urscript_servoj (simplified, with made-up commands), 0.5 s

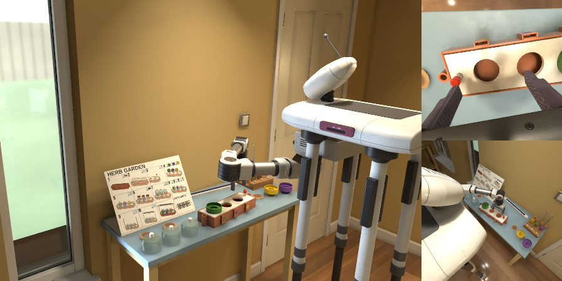R joints -74 93 87 131 86 91 110, 596 56 140, 0 1 -100, -22 98 1, 94. Torso joints 677. Base. Camera -710 1349 900, 74 -62 -28, -64 -77 3
servoj([-1.2956, 1.6156, 1.5131, 2.2919, 1.5067, 1.5930, 1.9206])
rq_move(38)
set_torso([0.677])
set_base([0.000, 0.000, 0.0000])

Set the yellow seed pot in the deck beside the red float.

servoj([-0.9439, 1.5904, 1.5670, 2.2486, 1.5564, 1.5669, 1.4281])
set_torso([0.681])
set_base([0.000, 0.000, -0.0001])
